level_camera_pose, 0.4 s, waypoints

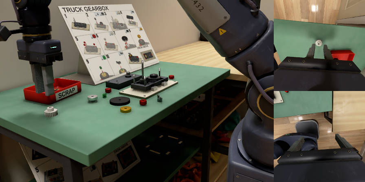R 382 45 946, 0 100 0, 62 0 78, 110. L -233 192 631, 0 100 0, -80 0 60, 28. Camera 263, -1 31 95, 100 3 0
R596511486500600500562500578110 L442548408500600500420500560028

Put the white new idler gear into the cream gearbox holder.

L443559409500600499420500560028
